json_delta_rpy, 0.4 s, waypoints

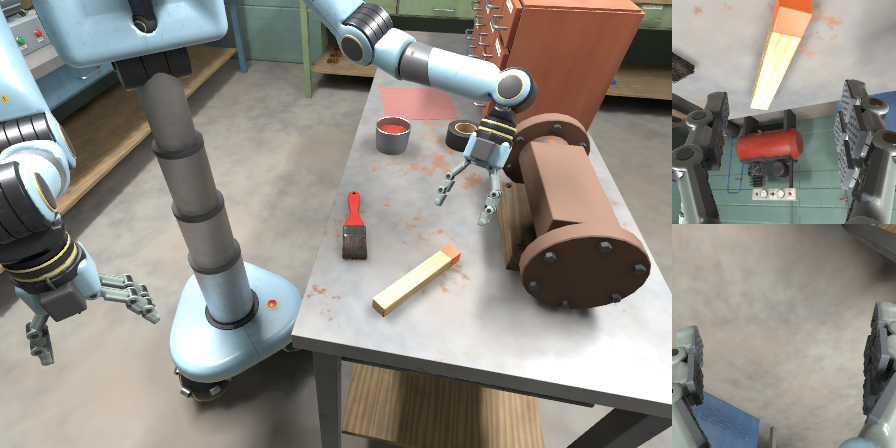R 515 -241 1017, 0 0 -100, 0 100 0, 104. L 585 372 984, 17 -49 -86, 95 32 1, 75. Camera 919 -129 1480, -61 39 -69, 55 84 -1

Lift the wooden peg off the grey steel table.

{"right": {"position": {"x": 0.0, "y": 0.0, "z": -52.2}}, "left": {"position": {"x": 1.5, "y": -5.2, "z": -55.9}}}
